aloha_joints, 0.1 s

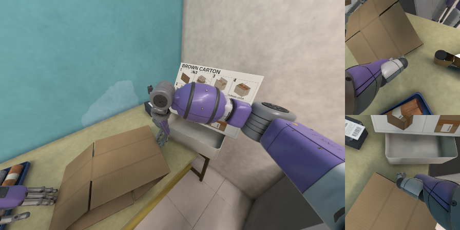R joints 96 26 -75 99 -105 89 -30, 491 22 153, -2 71 -70, 21 -69 -70, 3, tips 54 89 72, 22 102 125, 6 110 125, -11 109 121. L joints 9 79 -2 96 90 -72 -66, 341 478 36, -14 38 -91, -34 85 41, 39, tips 55 -91 68, 27 -143 97, 7 -148 107, -17 -145 97. Torso joints 476. Base. Camera 148 -18 520, 78 -15 -60, -19 -98 0
[0.157, 1.379, -0.029, 1.669, 1.562, -1.257, -1.147, 0.41, 0.055, -0.091, 0.068, 0.027, -0.143, 0.097, 0.007, -0.148, 0.107, -0.017, -0.145, 0.097, 1.669, 0.453, -1.317, 1.720, -1.829, 1.557, -0.525, 0.03, 0.054, 0.089, 0.072, 0.022, 0.102, 0.125, 0.006, 0.110, 0.125, -0.011, 0.109, 0.121, 0.476, 0.000, 0.000, 0.000]

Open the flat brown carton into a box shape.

[0.082, 1.397, 0.019, 1.680, 1.585, -1.227, -1.134, 0.45, 0.057, -0.091, 0.068, 0.027, -0.143, 0.097, 0.002, -0.157, 0.097, -0.018, -0.145, 0.097, 1.698, 0.364, -1.279, 1.656, -1.762, 1.589, -0.424, 0.01, 0.054, 0.089, 0.071, 0.025, 0.116, 0.120, 0.005, 0.094, 0.128, -0.010, 0.094, 0.124, 0.476, 0.000, 0.000, 0.000]
